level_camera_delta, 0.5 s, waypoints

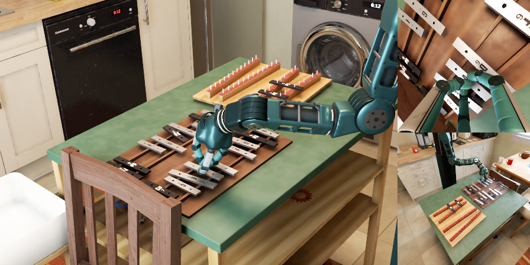R -28 763 1207, -32 93 20, 77 38 -52, 11, tips 0 9 143, 14 8 152, -13 8 152. Base. Camera 802, -2 48 87, 100 5 0

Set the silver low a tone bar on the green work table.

R530480515499513499489t500500500i476486484m524486483 B499500500
